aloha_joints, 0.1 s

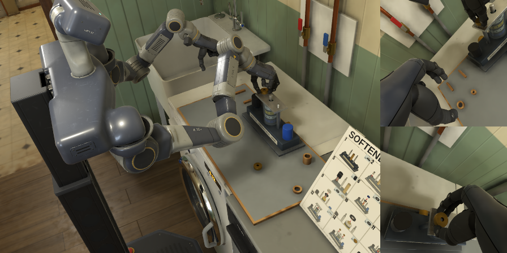R joints -14 72 -44 58 11 -99 63, 614 52 1025, 0 1 -100, 95 -32 -1, 22, tips 15 29 124, 24 65 125, 6 66 125, -10 40 59, -21 40 53. L joints 52 63 -48 105 56 -98 13, 504 253 1065, 0 0 -100, -97 26 0, 60, tips 15 -9 124, 24 -84 125, 7 -85 126, -10 -40 66, -21 -40 59. Torso joints 588. Base. Camera 44 -940 1839, 20 74 -64, 92 -37 -15
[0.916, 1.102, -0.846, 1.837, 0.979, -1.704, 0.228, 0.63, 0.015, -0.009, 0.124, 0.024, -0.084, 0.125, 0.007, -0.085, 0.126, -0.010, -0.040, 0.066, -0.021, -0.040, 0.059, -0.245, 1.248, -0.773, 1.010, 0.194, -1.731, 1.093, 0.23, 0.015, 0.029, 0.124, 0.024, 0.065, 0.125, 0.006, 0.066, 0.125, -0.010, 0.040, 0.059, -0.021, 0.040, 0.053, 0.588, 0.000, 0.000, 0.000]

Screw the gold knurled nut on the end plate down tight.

[0.915, 1.102, -0.847, 1.839, 0.977, -1.704, 0.230, 0.63, 0.015, -0.009, 0.124, 0.024, -0.084, 0.125, 0.007, -0.084, 0.126, -0.010, -0.041, 0.065, -0.022, -0.040, 0.059, -0.327, 1.297, -0.769, 0.878, 0.125, -1.819, 1.295, 0.08, 0.016, 0.040, 0.121, 0.023, 0.061, 0.123, 0.006, 0.060, 0.123, -0.010, 0.041, 0.057, -0.021, 0.041, 0.051, 0.588, 0.000, 0.000, 0.000]
